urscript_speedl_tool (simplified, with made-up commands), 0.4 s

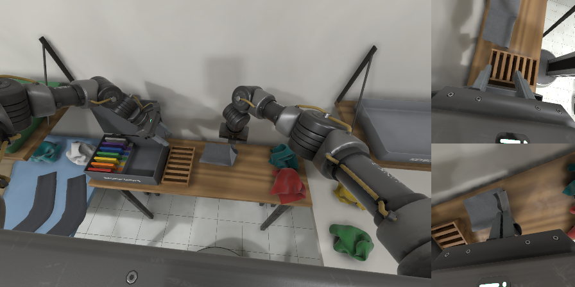R 73 670 481, 1 99 16, 98 2 -20, 2. L -201 619 472, 57 82 -5, -10 0 -100, 50. Base. Head 6 54. Camera 779, 0 81 58, 100 0 0

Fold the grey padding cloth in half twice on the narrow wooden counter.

right: speedl(in_tool([0.001, -0.006, -0.004, 0.00, 0.00, 0.00]), a=5)
right: rq_move(255)
left: speedl(in_tool([0.000, 0.000, 0.000, 0.00, 0.00, 0.00]), a=5)
left: rq_move(140)
set_base([0.000, 0.000, 0.000])
set_head([0.00, 0.00])
